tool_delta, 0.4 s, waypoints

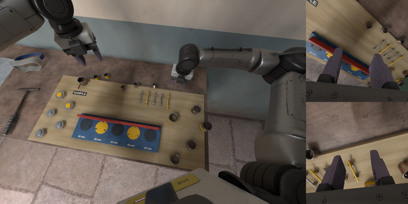R 136 491 306, 0 100 0, 97 0 -26, 47. L -233 308 297, 0 100 1, 94 0 33, 50. Base. Head -19 69. Camera 586, 0 93 36, 100 0 0

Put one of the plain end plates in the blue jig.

R486385523499500490492 L483368575500499499501 B500500500
